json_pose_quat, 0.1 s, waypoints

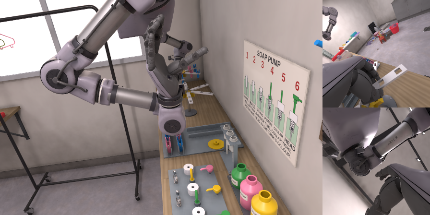R 70 -301 657, 60 -28 75, -75 12 65, 96, tips 15 -12 123, 26 105 124, 5 106 125, -16 106 122, -40 102 103. L 128 593 210, 0 0 -100, 52 85 0, 18, tips 15 -27 124, 22 -59 125, 5 -60 125, -12 -43 55, -28 -40 51. Base. Camera -4 -820 747, 1 90 -44, 99 -8 -14
{"right": {"position": [0.070, -0.301, 0.657], "rotation": [0.732, 0.319, 0.158, 0.580], "gripper": 0.096, "thumb": [0.015, -0.012, 0.123], "index": [0.026, 0.105, 0.124], "middle": [0.005, 0.106, 0.125], "ring": [-0.016, 0.106, 0.122], "little": [-0.040, 0.102, 0.103]}, "left": {"position": [0.128, 0.593, 0.210], "rotation": [0.001, 0.273, 0.962, -0.001], "gripper": 0.018, "thumb": [0.015, -0.027, 0.124], "index": [0.022, -0.059, 0.125], "middle": [0.005, -0.060, 0.125], "ring": [-0.012, -0.043, 0.055], "little": [-0.028, -0.040, 0.051]}, "base": [0.000, 0.000, 0.000]}

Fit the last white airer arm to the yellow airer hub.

{"right": {"rotation": [0.733, 0.320, 0.156, 0.580]}, "left": {"position": [0.128, 0.600, 0.193], "rotation": [-0.003, 0.286, 0.958, 0.004], "gripper": 0.002, "thumb": [0.016, -0.041, 0.121], "index": [0.022, -0.052, 0.123], "middle": [0.005, -0.054, 0.122], "ring": [-0.011, -0.041, 0.057], "little": [-0.027, -0.039, 0.051]}, "base": [0.001, 0.001, -0.001]}
